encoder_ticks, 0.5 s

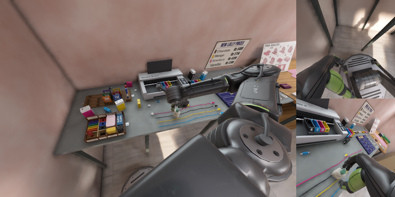R joints 93 79 -117 136 49 -101 141, 309 -394 916, 0 2 -100, 18 -98 -1, 38, tips 15 20 125, 24 73 126, 7 73 125, -10 40 66, -21 39 60. L joints -44 12 5 107 42 -55 7, 109 186 632, -40 -54 -74, -85 -8 52, 96, tips 15 12 123, 21 -106 124, 4 -106 125, -13 -107 122, -28 -104 102. Torso joints 450. Base. Head -33 48. Camera 85 -44 1418, 57 -36 -74, -54 -84 0
3105,2945,717,3597,2609,897,3648,38,15,20,125,24,73,126,7,73,125,-10,40,66,-21,39,60,1549,2187,2102,3263,2522,1417,2128,96,15,12,123,21,-106,124,4,-106,125,-13,-107,122,-28,-104,102,450,0,0,2048,1675,2591

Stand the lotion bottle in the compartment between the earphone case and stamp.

3104,3001,723,3583,2599,905,3614,37,15,21,124,24,73,126,6,73,125,-10,40,65,-22,40,59,1549,2186,2101,3263,2521,1417,2128,96,15,12,123,21,-106,124,4,-106,125,-13,-107,122,-28,-104,102,450,0,0,2048,1676,2591
